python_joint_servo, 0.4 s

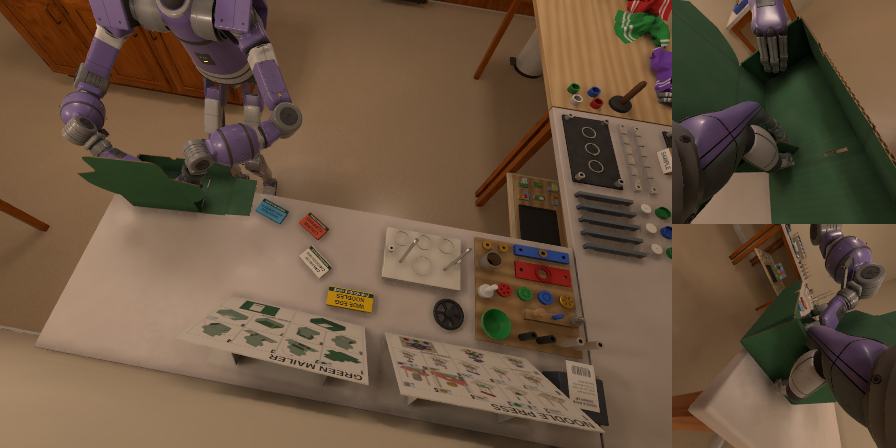R joints 51 38 -26 104 77 -63 -77, 512 -118 841, 47 16 -87, -9 99 13, 6, tips 15 36 123, 21 57 123, 4 58 124, -13 59 121. L joints 81 36 -59 97 67 -73 -22, 520 91 844, 2 20 -98, -34 92 18, 21, tips 15 -40 123, 21 -52 121, 7 -100 123, -12 -72 122. Torso joints 406. Base. Camera 987 593 1826, -42 -2 -91, -16 99 5
right.servo_j([0.883, 0.671, -0.452, 1.817, 1.337, -1.103, -1.340])
right.gripper.move(0.006)
right.move_thumb(0.015, 0.036, 0.123)
right.move_index(0.021, 0.057, 0.123)
right.move_middle(0.004, 0.058, 0.124)
right.move_ring(-0.013, 0.059, 0.121)
left.servo_j([1.419, 0.632, -1.031, 1.686, 1.168, -1.270, -0.389])
left.gripper.move(0.021)
left.move_thumb(0.015, -0.040, 0.123)
left.move_index(0.021, -0.052, 0.121)
left.move_middle(0.007, -0.100, 0.123)
left.move_ring(-0.012, -0.072, 0.122)
torso.move(0.406)
base.move(0.000, 0.000, 0.000)

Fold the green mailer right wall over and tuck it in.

right.servo_j([1.098, 0.650, -0.523, 1.764, 1.358, -1.369, -1.083])
right.gripper.move(0.011)
right.move_thumb(0.015, 0.034, 0.123)
right.move_index(0.021, 0.060, 0.123)
right.move_middle(0.004, 0.061, 0.124)
right.move_ring(-0.013, 0.062, 0.121)
left.servo_j([1.422, 0.611, -1.056, 1.650, 1.164, -1.294, -0.400])
left.gripper.move(0.006)
left.move_thumb(0.018, -0.056, 0.117)
left.move_index(0.020, -0.041, 0.114)
left.move_middle(0.009, -0.105, 0.125)
